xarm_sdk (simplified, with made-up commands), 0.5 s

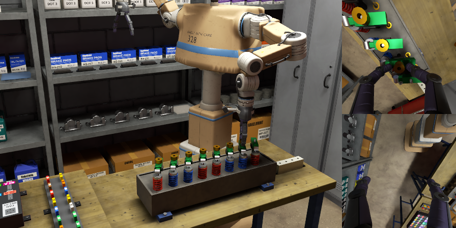R 311 -355 1334, 0 0 -100, 0 100 0, 126, tips 0 -74 146, 0 74 147. L 363 446 997, 0 0 -100, -78 -62 0, 31, tips 0 24 146, 0 -24 147. Base. Camera 1452 1135 1582, -66 -66 -35, -71 71 0
right.set_servo_cartesian([311.4, -354.6, 1334.0, -180.0, -0.1, 179.9])
right.set_gripper_position(850)
right.move_thumb(0.0, -74.4, 146.1)
right.move_index(0.0, 73.6, 146.7)
left.set_servo_cartesian([362.6, 446.2, 997.0, 179.8, -0.1, -51.3])
left.set_gripper_position(208)
left.move_thumb(0.0, 23.9, 146.1)
left.move_index(0.0, -23.5, 146.8)
base.move(0.0, 0.0, 0.0)

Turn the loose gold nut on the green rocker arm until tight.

right.set_servo_cartesian([311.4, -354.5, 1334.1, -180.0, -0.1, 179.9])
left.set_servo_cartesian([362.7, 445.9, 996.3, 179.7, -0.1, -53.1])
left.set_gripper_position(48)
left.move_thumb(0.0, 17.7, 145.8)
left.move_index(0.0, -13.5, 146.0)
base.move(-0.1, 0.1, 0.0)
